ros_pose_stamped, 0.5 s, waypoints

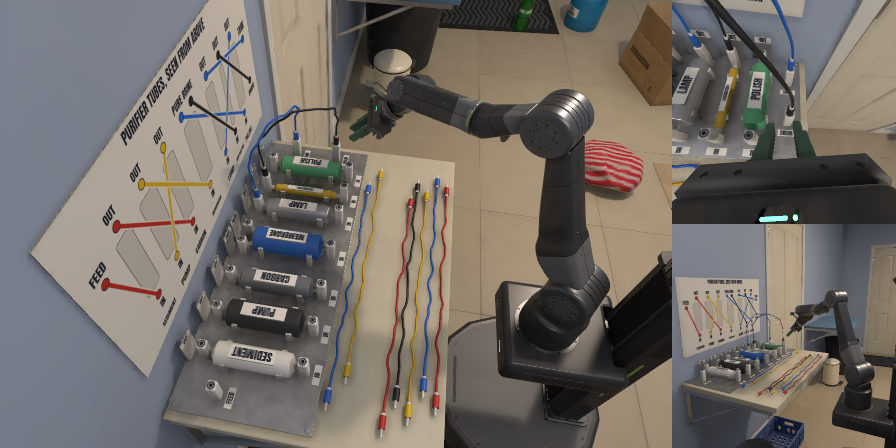R 634 -360 135, 68 -4 -73, 9 -99 14, 25. Base. Camera 512 620 999, 11 -60 -79, -99 -17 0
pose: {position: {x: 0.6339, y: -0.3605, z: 0.1348}, orientation: {x: 0.928, y: 0.068, z: 0.364, w: 0.050}}
gripper: {position: 0.0252}
base: {forward: 0.0000, left: 0.0000, turn_left: 0.000}

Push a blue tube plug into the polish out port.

pose: {position: {x: 0.5910, y: -0.3416, z: 0.1576}, orientation: {x: 0.941, y: 0.206, z: 0.250, w: 0.103}}
